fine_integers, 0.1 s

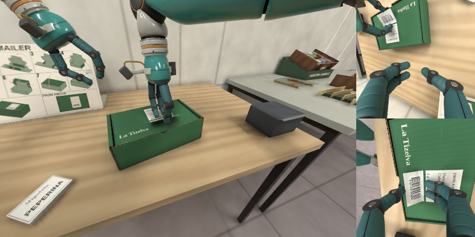R 481 42 101, -15 -6 -99, 89 44 -16, 37, tips 0 -28 145, 12 26 146, -12 26 145. L 557 250 188, 11 -42 -90, -26 86 -43, 22, tips 0 20 145, 12 -19 147, -12 -19 146. Base. Head 0 33. Camera 197 0 274, 84 0 -55, 0 -100 0
48070,4224,10138,-16074,-25814,1999,3730,0,-2823,14504,1152,2589,14577,-1151,2645,14547,55662,24987,18773,-4331,29800,-6793,2218,0,2025,14512,1152,-1930,14668,-1151,-1875,14643,0,0,0,-3,5766

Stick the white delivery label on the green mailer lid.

47662,4023,9940,-16046,-25755,2086,6832,0,-4423,14504,1151,4289,14577,-1152,4345,14647,55652,24982,18754,-4332,29803,-6791,2224,0,2028,14507,1151,-1940,14664,-1151,-1859,14638,3,-16,-1,-1,5765
